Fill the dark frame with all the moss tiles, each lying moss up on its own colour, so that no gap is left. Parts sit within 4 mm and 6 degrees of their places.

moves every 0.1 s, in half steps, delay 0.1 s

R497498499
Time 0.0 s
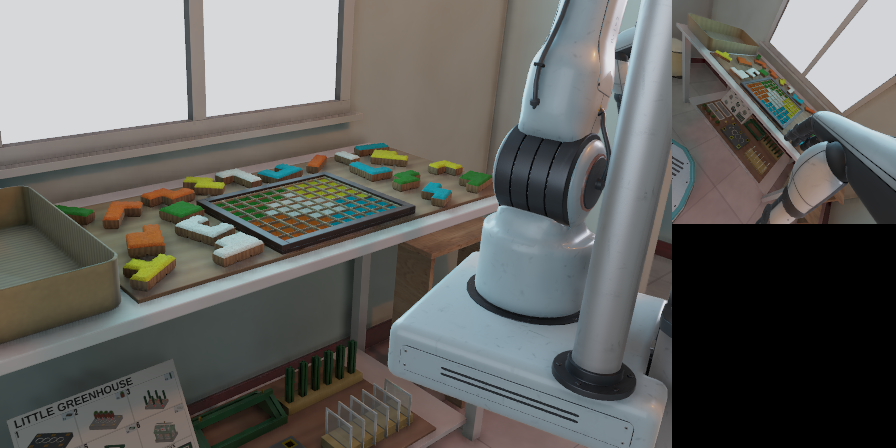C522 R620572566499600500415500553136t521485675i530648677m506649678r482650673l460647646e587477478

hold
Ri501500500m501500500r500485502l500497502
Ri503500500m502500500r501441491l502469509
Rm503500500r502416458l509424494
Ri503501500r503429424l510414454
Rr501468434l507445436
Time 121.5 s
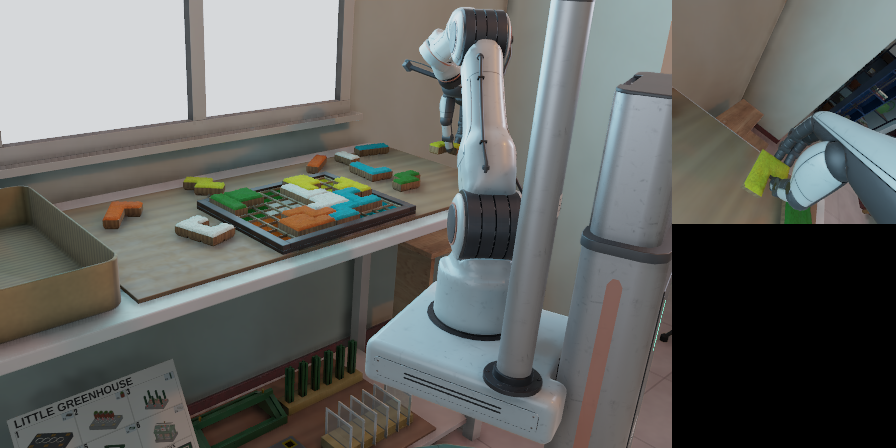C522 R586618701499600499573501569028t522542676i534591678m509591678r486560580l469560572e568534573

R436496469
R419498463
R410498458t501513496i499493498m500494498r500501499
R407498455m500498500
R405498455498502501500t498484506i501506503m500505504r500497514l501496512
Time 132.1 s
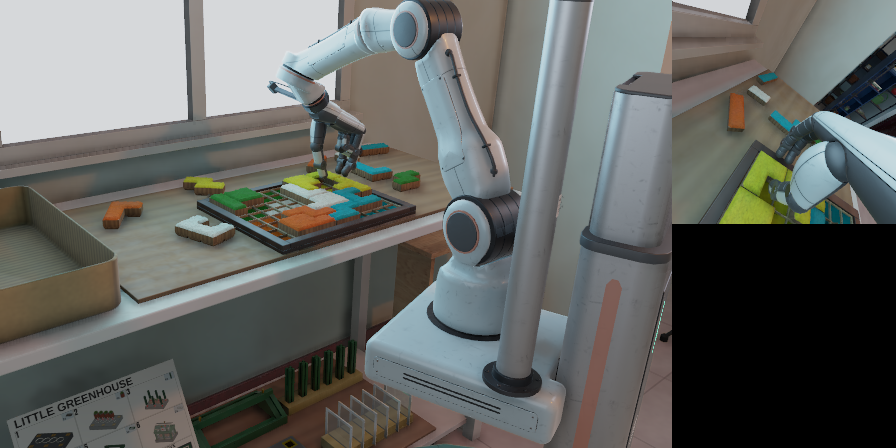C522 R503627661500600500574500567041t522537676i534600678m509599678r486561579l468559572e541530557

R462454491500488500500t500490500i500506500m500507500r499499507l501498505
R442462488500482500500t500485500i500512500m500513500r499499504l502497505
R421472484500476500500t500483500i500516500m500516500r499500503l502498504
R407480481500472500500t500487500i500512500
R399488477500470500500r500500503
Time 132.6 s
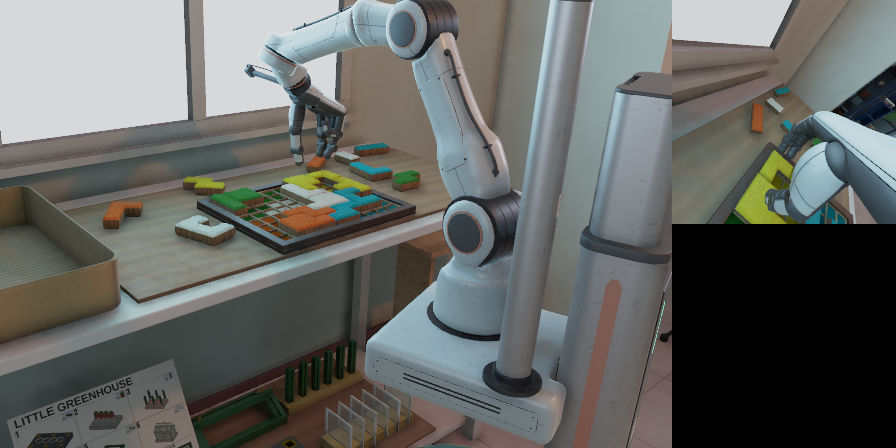C522 R488617658501600500562500578073t521520676i534614678m509614678r486558589l470555581e539529554

R397494478501468502500r500500503l500500502
R397498478501468502500r500500503
R397498478499468503500r500500503l500501502
R394498477499468503500r500499502
R398500480501468504500
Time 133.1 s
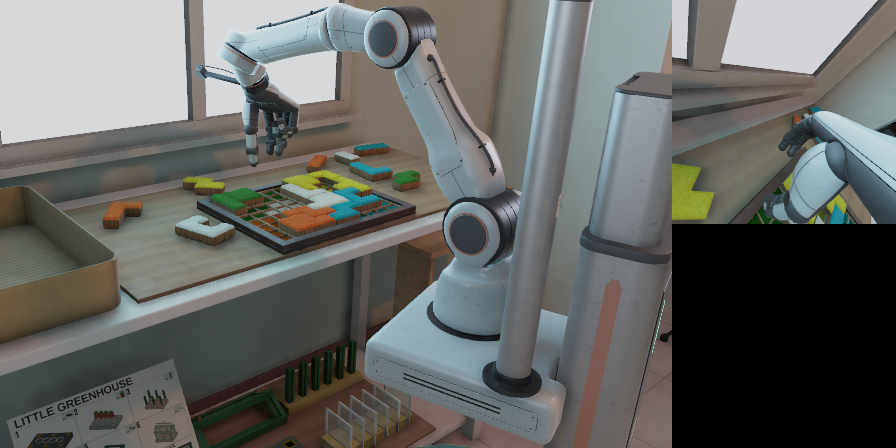C522 R459616652502600499536500593081t521515676i534617678m509617678r486558593l470555584e530533554

R400510479501470504500
R402518480501470502500
R412524483499472503500
R426526486500476504500
R447526491501484504500
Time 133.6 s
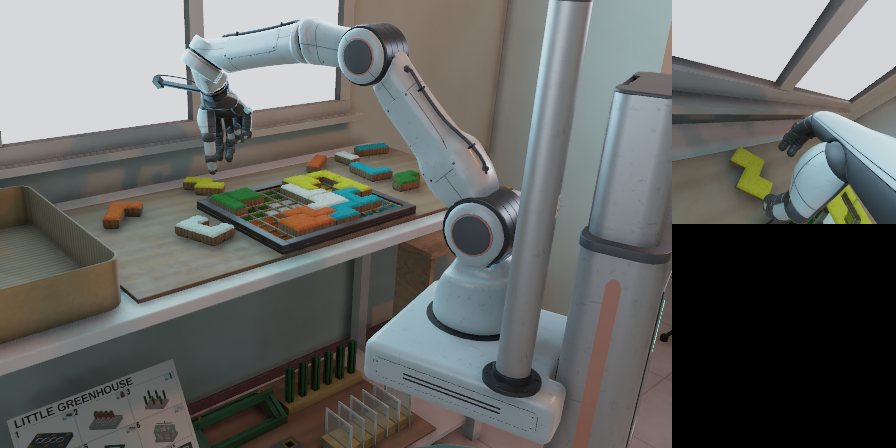C522 R432620647502600499509501600081t521515676i534617678m509617678r486557594l470555584e519541555

R468524495501490504500
R484518498
R495510498
R499504498
hold
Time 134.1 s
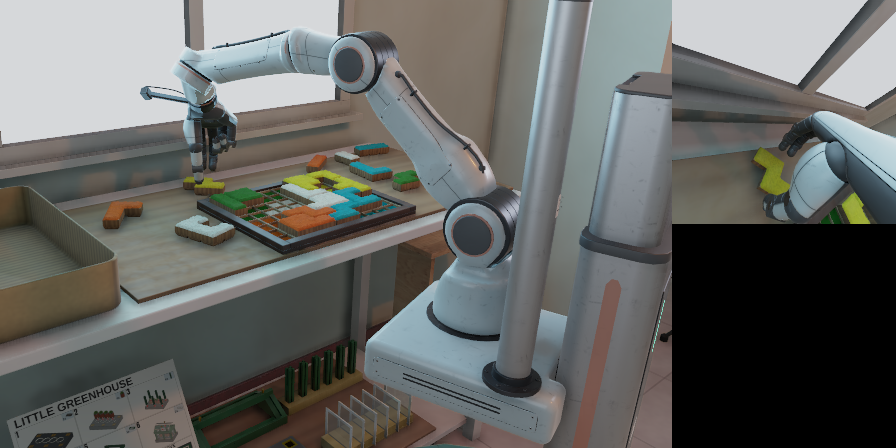C522 R425626645501600500503500600081t521515676i534617678m509617678r486557594l470555584e515545556

hold
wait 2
R503498501
R505500502
R504500500500498500500
R502498499
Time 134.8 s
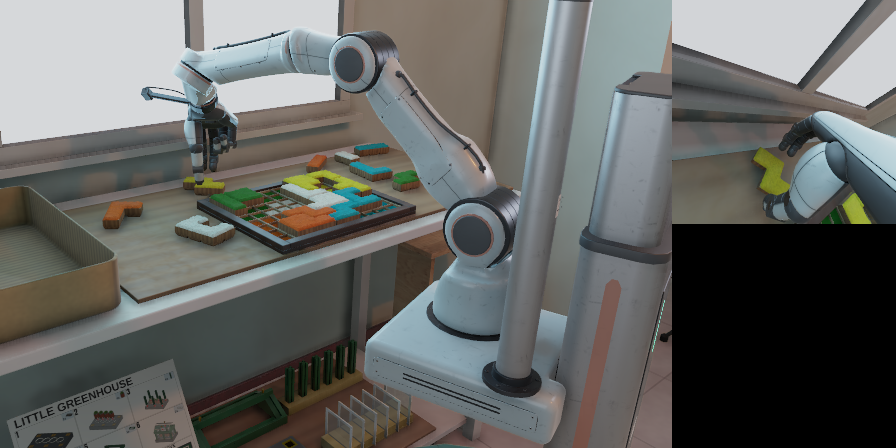C522 R426626646500600500503500600081t521515676i534617678m509617678r486557594l470555584e515544556

hold
hold
R502510499t500504500i500497500m500497500
R500522500t500506500i500495500m500495500
R500526500i500495500
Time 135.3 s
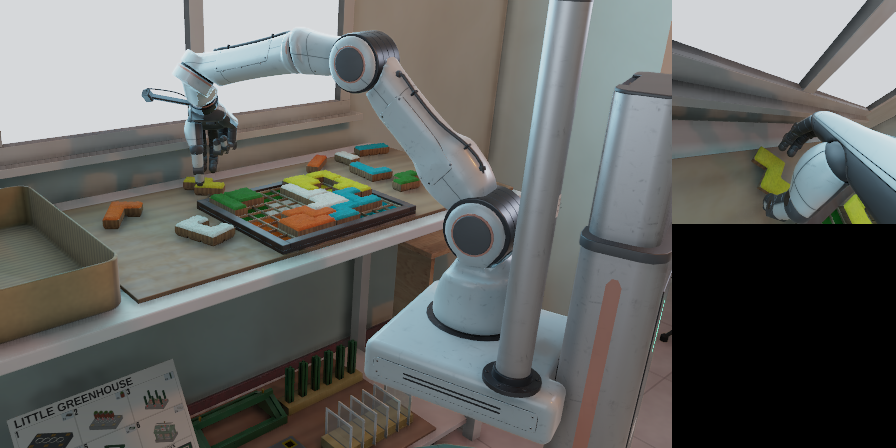C522 R426628646501600500502500600078t522517676i534616678m509616678r486557594l470555584e515544556

R502522499t500505500i500495500m500495500
R502512499t500504500i500495500m500495500
R502506499t500504500i500495500m500495500
Rt500499500i500499500m500501500
R502500499t500507500i500498500m500498500r500500498l501500499
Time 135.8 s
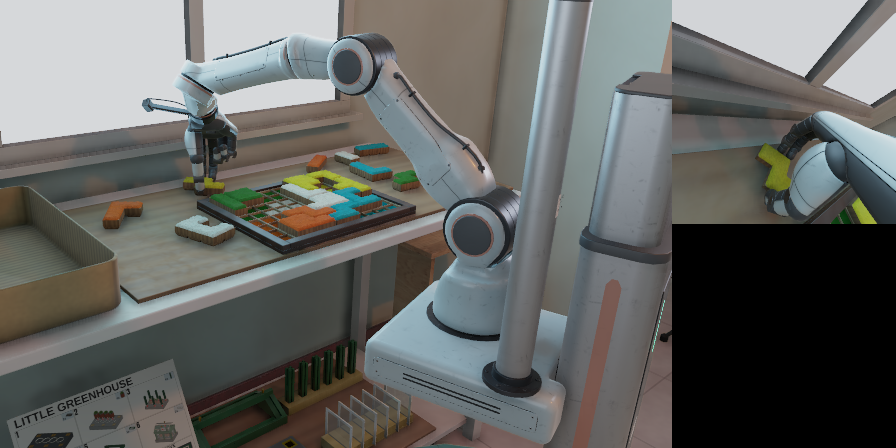C522 R426632646501600500502500600066t522522677i534609678m509609678r486557594l470555584e514546557

Rt501515498i499494499m500495499r500500496l501501496
R502496499t501521497i499491499m500491498r500500496
R502488499t501519497r500500496l501501496
R502474499t501520497i499488498m499489497r500500496l501501496
R502448499r500500496
R502430499r500501496l500501497
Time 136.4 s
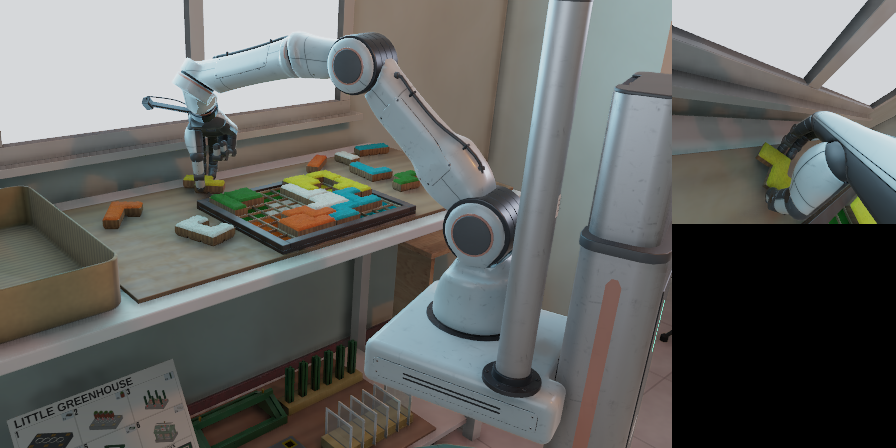C522 R426630646501600500502500600063t521524676i533609678m509609678r486557588l470557579e514545556

R502438499m500490498r500501496l500501497
R502464499
R502484499r499501496l500501497
hold
hold
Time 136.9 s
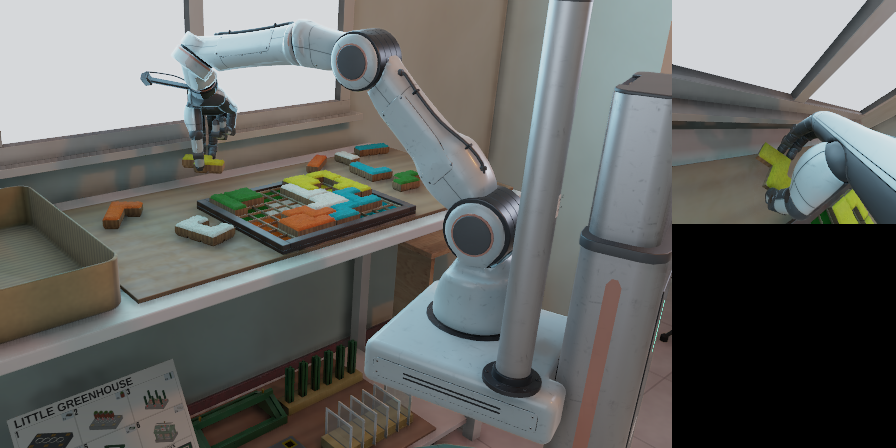C522 R426618646500600500502500600063t521524677i533608678m509609677r486558583l470558574e516543555

Rr500502498l500501499
R504498500500502500500
R515492500500506500500
R530486499500508500500
R549488498500514500500
R566496500500520500500
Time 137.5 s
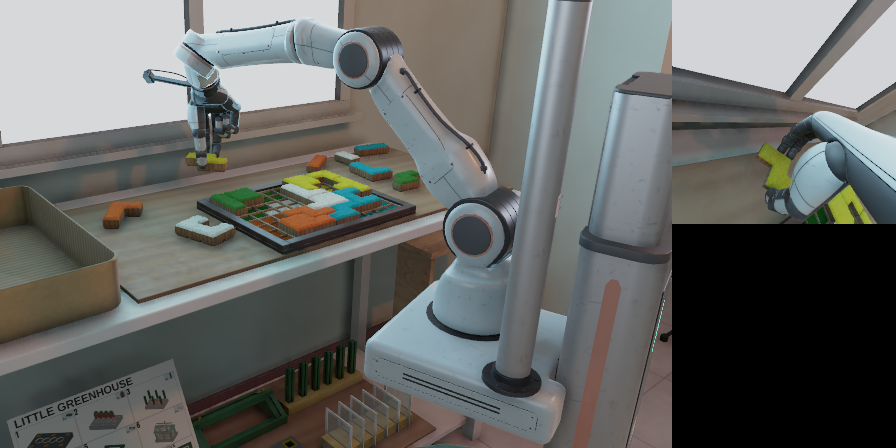C522 R429616646501600500505500600063t521524677i533608678m509609677r486560580l469560572e517542555

R582498500500526500500
R592498500500530500500
R596498499499530498500
R598498498499530498500
R596498499499530498500
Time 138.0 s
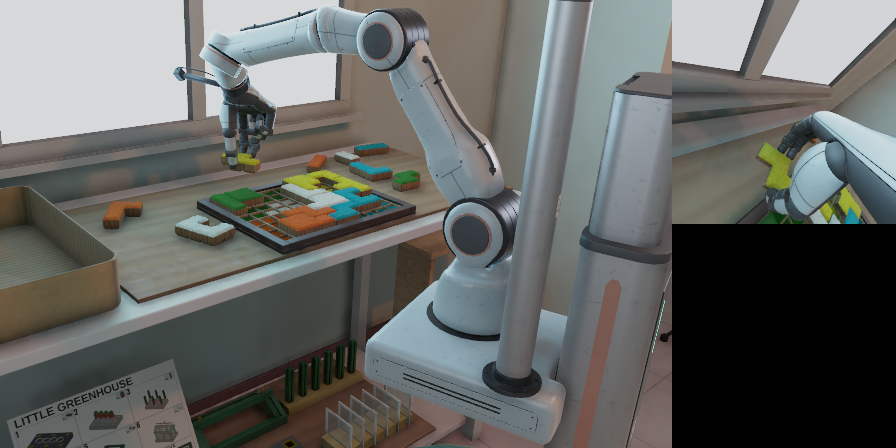C522 R451616646499600500529500596063t521524677i533608678m509608677r486560580l469560572e528533551

R597498501499530496500
R597498501499530496500
R596498499499532498500
R598498498499532498500
R596500499499530496500
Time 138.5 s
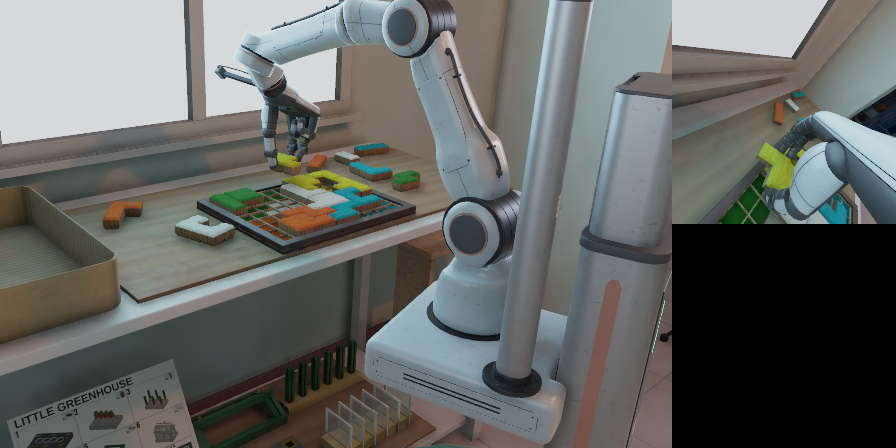C522 R477616646499600500555500583063t521524677i533608678m509608677r486560580l469560572e538527548

R587506498499528496500
R575512499499524498500
R556516500499516498500
R534516500499510498500
R517516500499506498500
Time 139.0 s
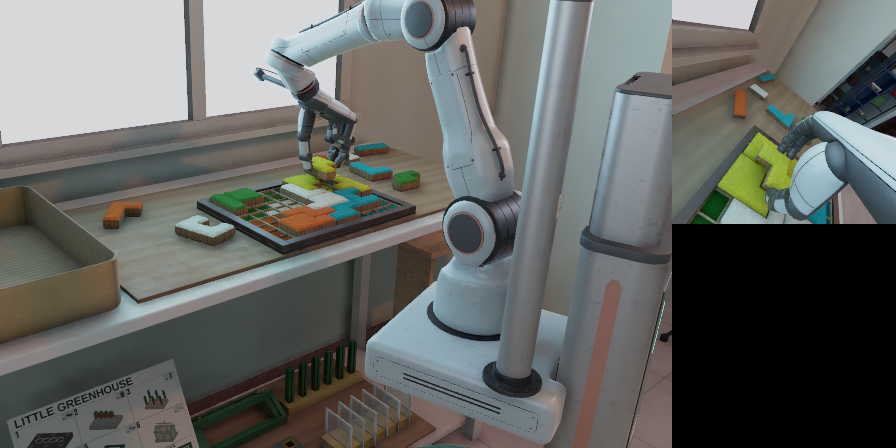C522 R498618646499600500573501569063t521524677i533608678m509608677r486560580l469560572e544524547

R506514500
R504512499
R502506499
R502502499
hold
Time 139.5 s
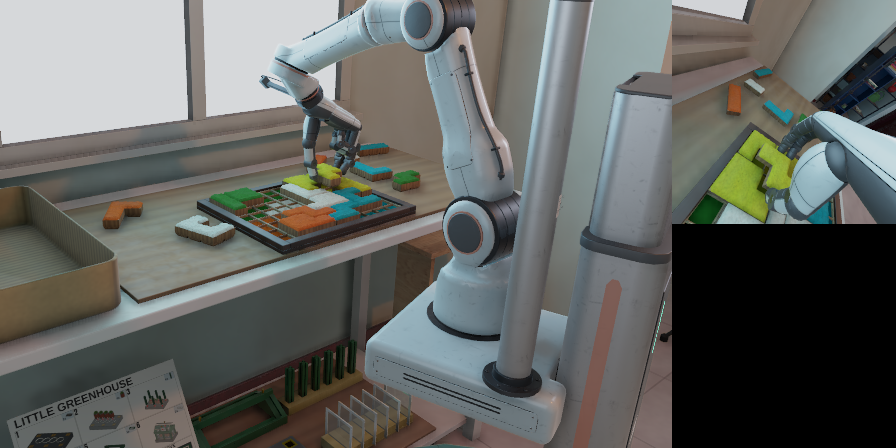C522 R500622646500600499575500567063t521524677i533608678m509608677r486560580l469560572e544525548

hold
hold
R501506497
R501512497
R501512497
R502508499
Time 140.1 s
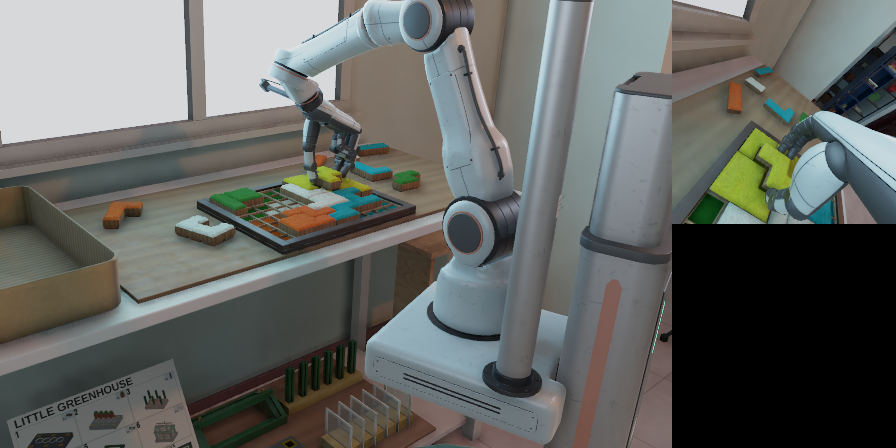C522 R500624646500600499575500567063t521524677i533608678m509608677r486560580l469560572e544525548

R502508499
R502506499
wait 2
Rt501510499i500495500m500495499
R501498497t499500500i500499500m500499500
Rt500499500i500501500m500501500
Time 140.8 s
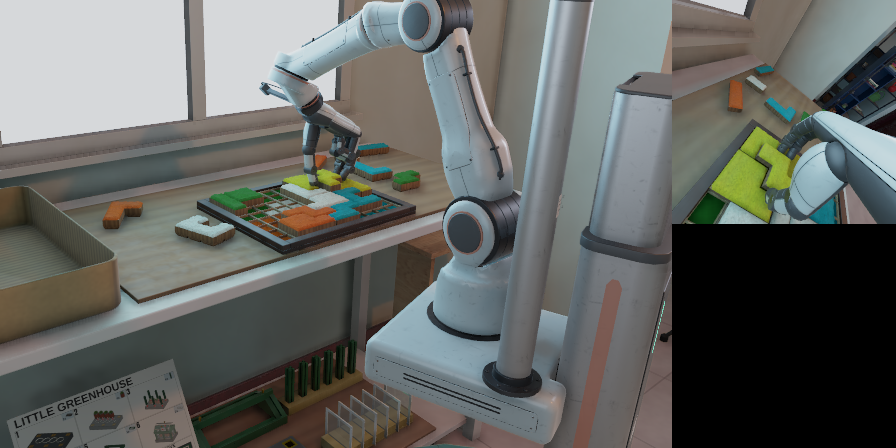C522 R500626646500600499575500567064t521523677i534609678m509609678r486560580l469560572e543525548

R502498499t500499500i500502500m500502500
Rt500499500i500503500m500503500
Rt500498500i500503500m500503500
Rt500495500i500504500m500504500r500500504l501497503
Rt500496500r500498505l500498504
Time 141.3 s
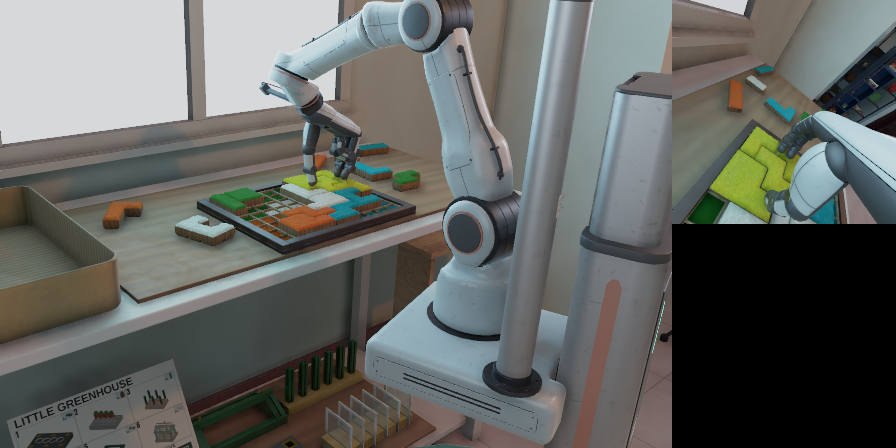C522 R500626646500600499575500567071t521520677i534612678m509612678r486560580l469560572e543525548

R502490499t500498500r500497511l501497508
R502478499r500498508l500500505
R508464499500504500500r500499506l501499503
R516456502500506500500i500501500m500501500r500500503l500500502
R533462508500512500500t500498500i500503500m500503500r500500503l500500502
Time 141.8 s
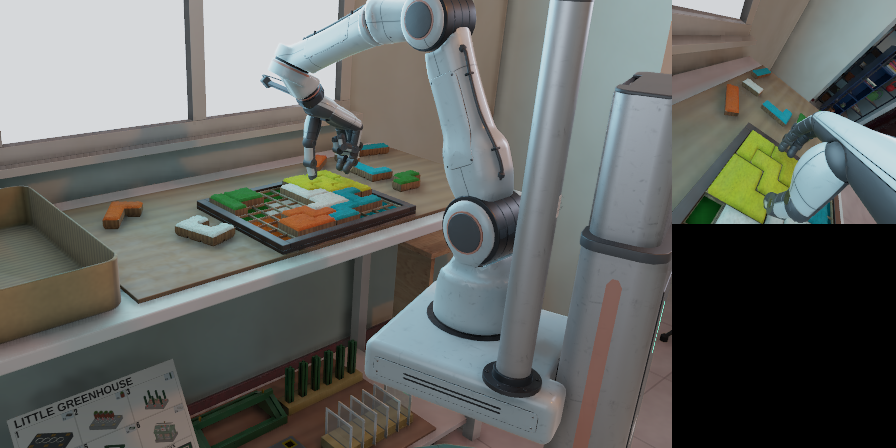C522 R501621646500600499576500565076t521517677i534615678m509615678r486557591l469556580e544525547

R553474516500520500500l500500502
R575488522500528500500l501500502
R590496527500534500500
R597500529499538498500l501500502
R599498528499538498500l500499502
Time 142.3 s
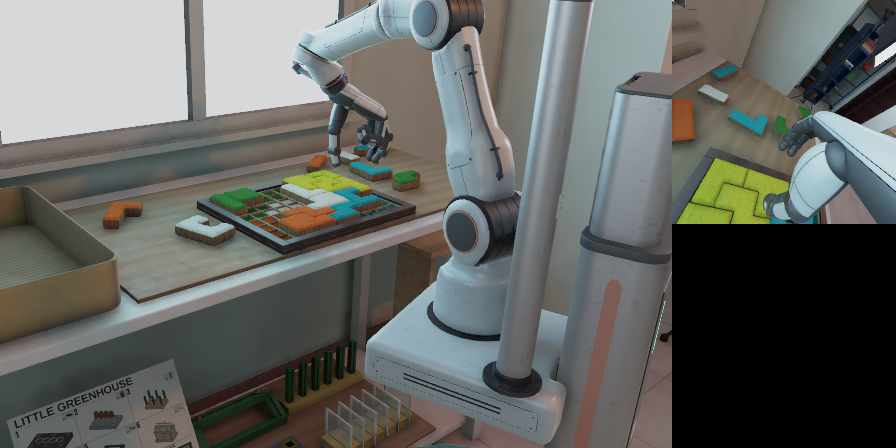C522 R520616652499600499589501545080t521516677i534617678m509618678r486557594l470556583e548524549

R599498528499538498500
R599500528501538497500
R599500528501538497500
R599498528499538498500
R596500527499536498500
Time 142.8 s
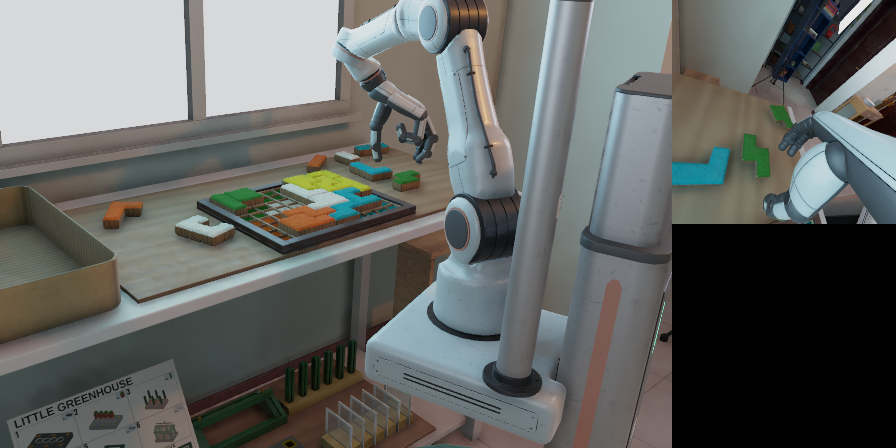C522 R547616660499600499599501510081t521516677i534617678m509618678r486557594l469555585e552527558

R597500529501538497500
R599498528501538497500
R596498527499536498500
R596506527500536500500
R596516527502536499500
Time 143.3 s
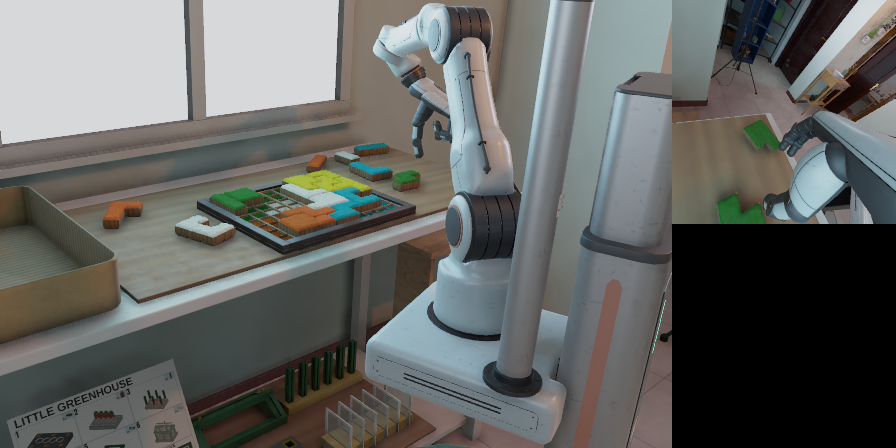C522 R573616668499600499597501475081t521516677i534617678m509618678r486557594l469555585e558533571

R591524524501534497500
R580528523499530498500
R560526517499522498500
R539524511502516499500
R519518503
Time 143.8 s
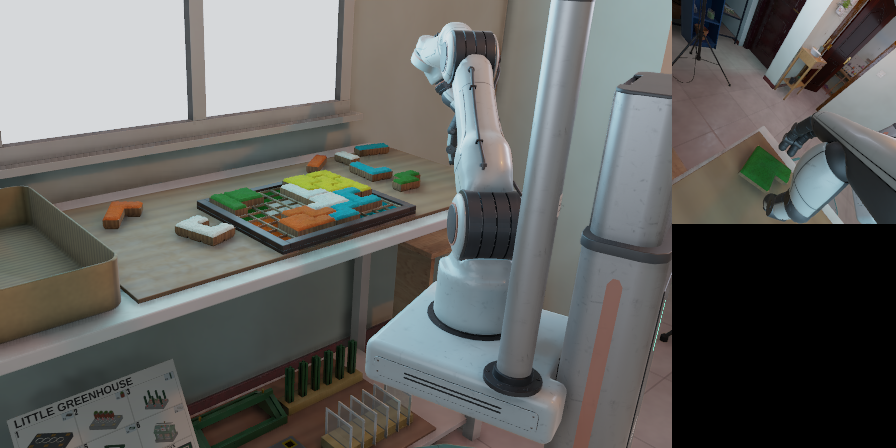C522 R594623675499600499586500449081t521516677i534617678m509618678r486557594l469555585e566545585

R509512501501502497500
R504506499
hold
hold
hold
hold
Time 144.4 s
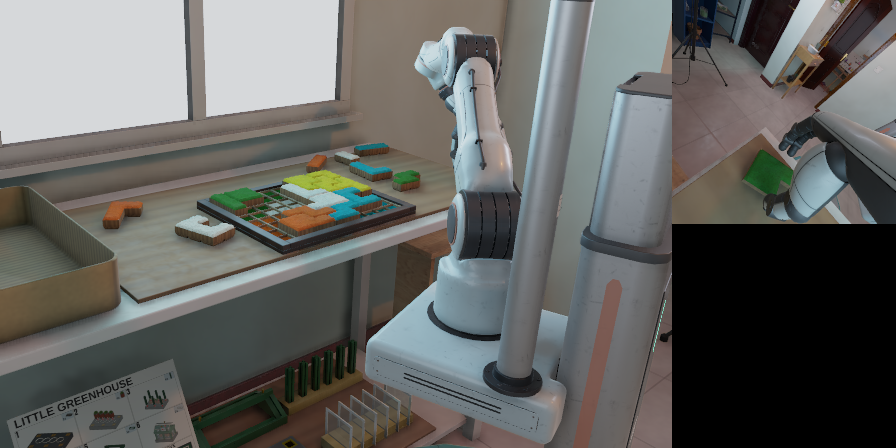C522 R596626675500600499585500447081t521516677i534617678m509618678r486557594l469555585e568547587

hold
R497498497
hold
R499498496
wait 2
R499512498t500504500i500496500m500496500
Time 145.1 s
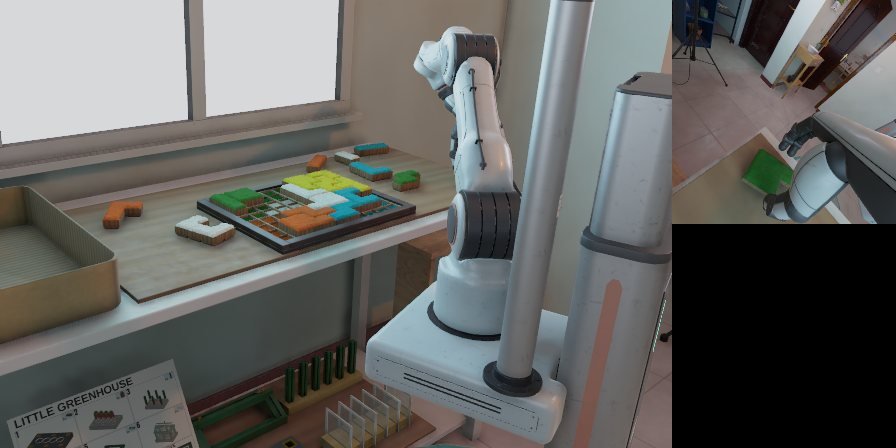C522 R596626675500600500585500447081t521516677i534617678m509618678r486557594l469555585e567547586

R499526498t500505500i500495500m500495500
R499530498i500495500m500495500
R502520499t500504500i500495500m500495500
R501512497t500504500i500495500m500495500
R499506498t500504500i500495500m500495500
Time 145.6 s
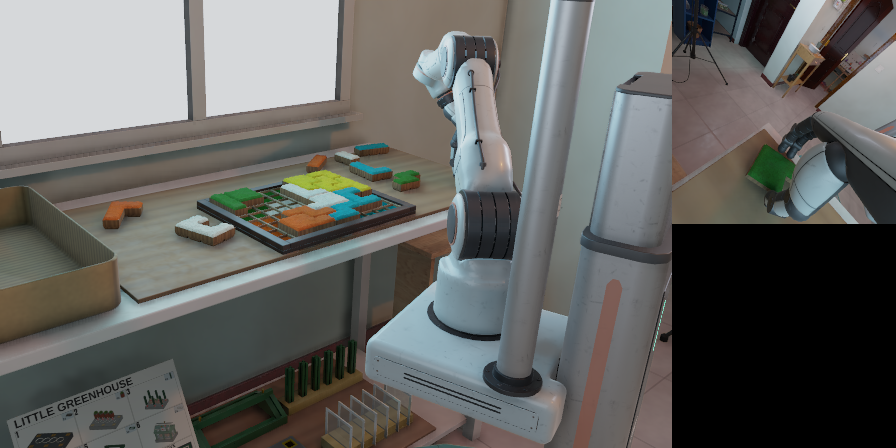C522 R596631675500600499585500447070t521520677i534612678m509612678r486557594l469555585e567548587

Rt500499500i500499500m500495500
Rt500504500i500498500m500499500l501500499
Rt501512499i499495500m500496499r500501497l501501497
R501498497t501521497i499491499m500493498r500500496l501501496
R501490497t501520497m500492498r500500496
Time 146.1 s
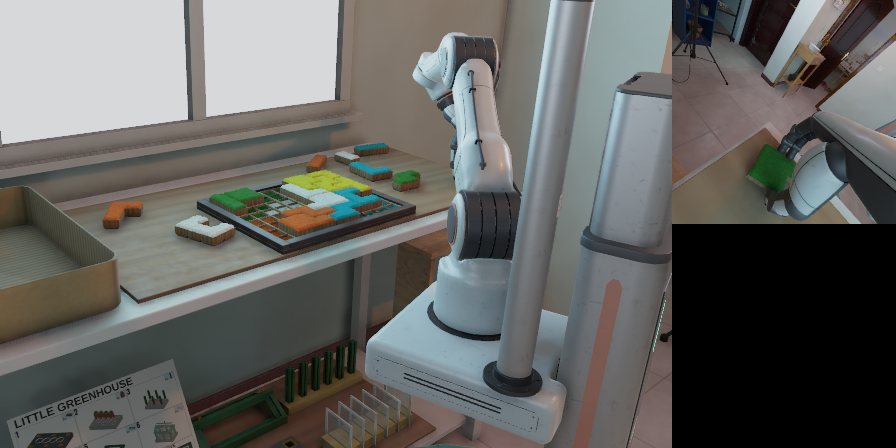C522 R596632675500600499585500447065t521522677i534609678m509608678r486557593l470556584e567548588

R501476497t501521497i499488498m500489498r500500496l501501496
R499448498r500500496
R499430498r500500496l501501497
R499438498r499501496l500501497
R501464497
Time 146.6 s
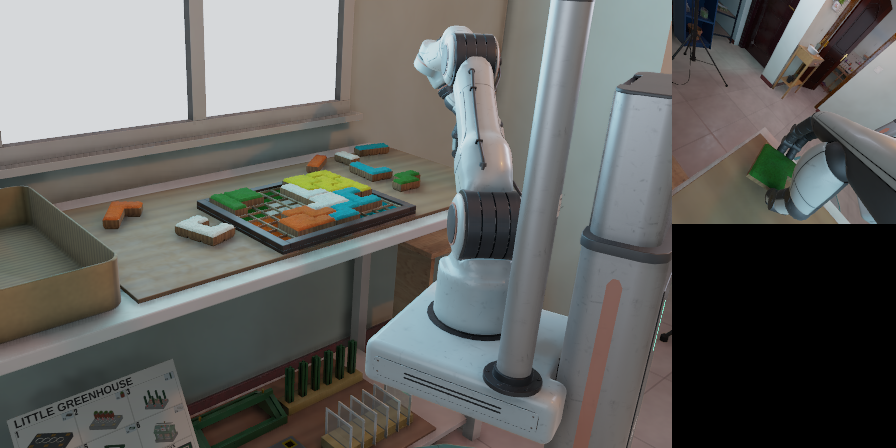C522 R596623675500600500585500447063t521523677i533608678m509608678r486557586l470557578e567546586

R501484497m499490497r500501496l500501497
hold
R499498498r500501497l500501497
hold
R497496497t502522497r499502498
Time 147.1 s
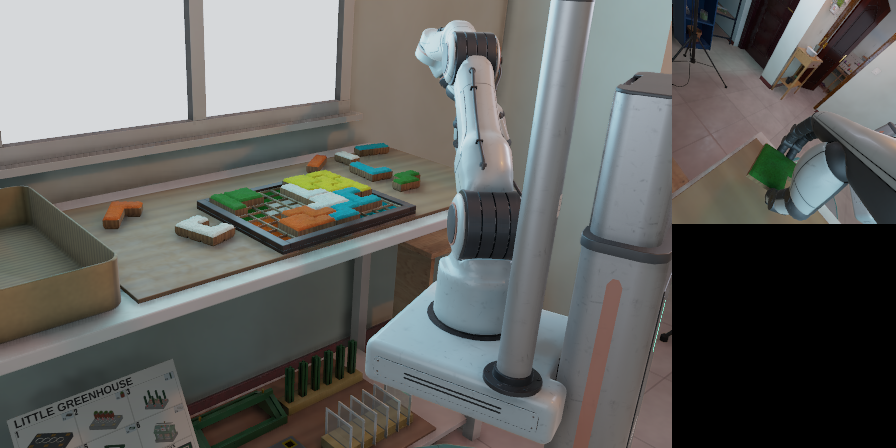C522 R596618675500600500585500447063t521523677i533608678m509607678r486558581l470559574e567546586

R484490493500492500500
R470484490500482500500
R456486485500472500500r500502499
R445494481500464500500
R443498480500462500500
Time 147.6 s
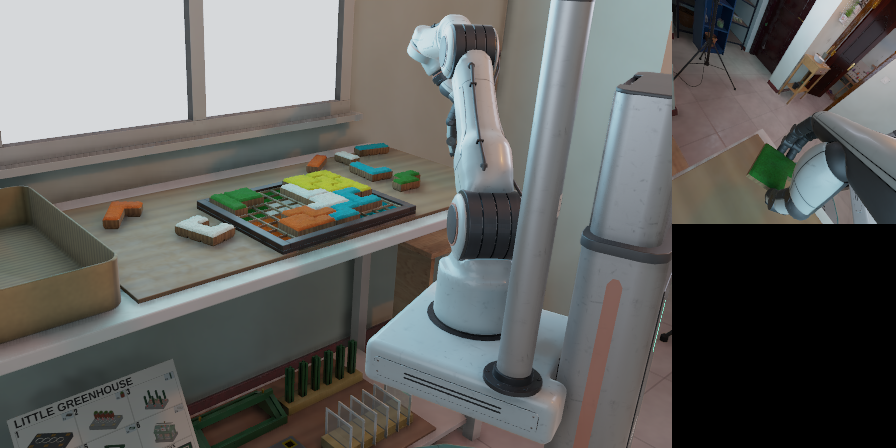C522 R590616674500600499591500458063t521523677i533608678m509607678r486560580l469559573e565541581

R441496480500464500500
R441496480501464502500
R441498480501462502500
R443496480502464499500
R443496480502464499500
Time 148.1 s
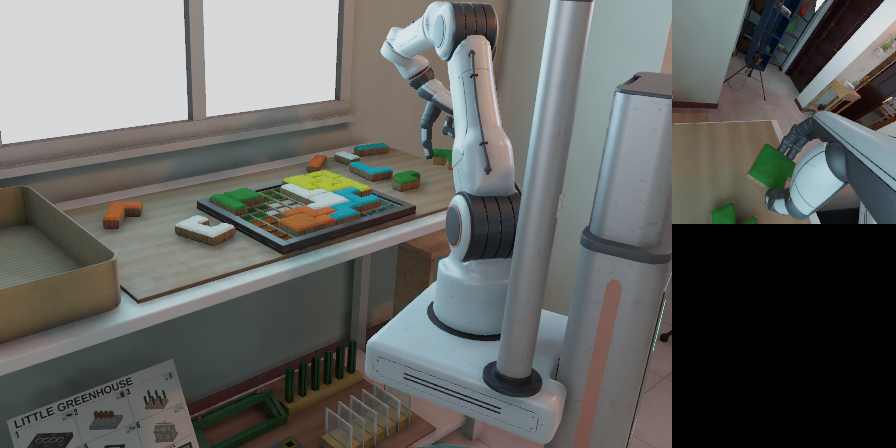C522 R574616669500600499600500493063t521523677i533608678m509607678r486561579l469559573e560531567

R443496480501464502500
R443498480499464503500
R443498480500464500500
R443498481500464500500
R443496481501464502500
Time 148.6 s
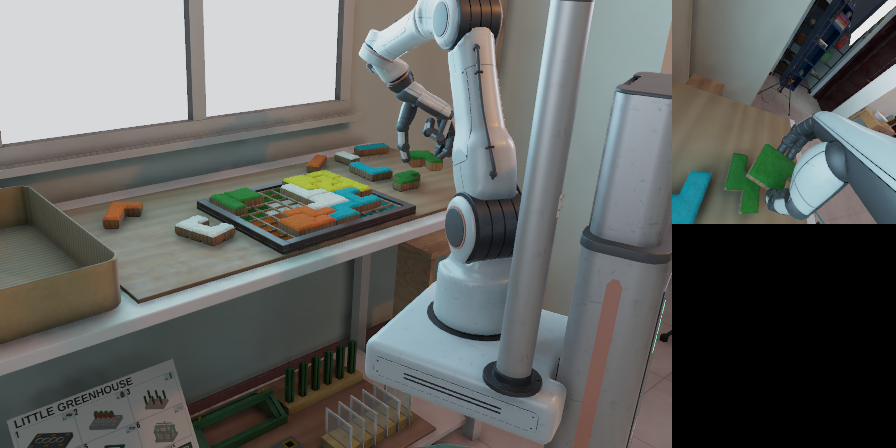C522 R558616663501600499596499528063t521523677i533608678m509607678r486561579l469559573e558524555

R443496481501464502500
R443498480501462502500
R443498480501464502500t501522496
R443498480501464502500
R443498481501464502500
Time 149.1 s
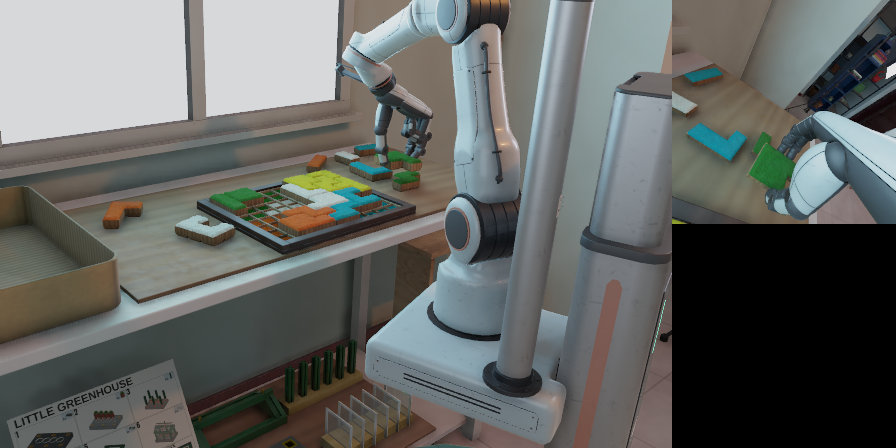C522 R542616658501600500580500560063t521523677i533608678m509607678r486561579l469559573e558521545

R444498483501462502500
R443498481499462503500
R443496481499464503500
R443496481501464502500
R443498481501464502500
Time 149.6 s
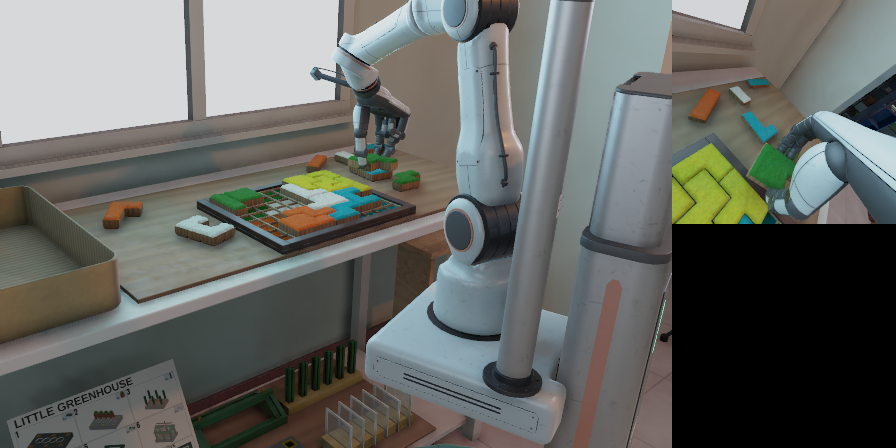C522 R526616653501600499555500584063t521523677i533608678m509608678r486561579l469559573e559519537

R443498481501464502500
R443498481501462502500
R443498481499462503500
R446498483499464503500
R444498483501464502500
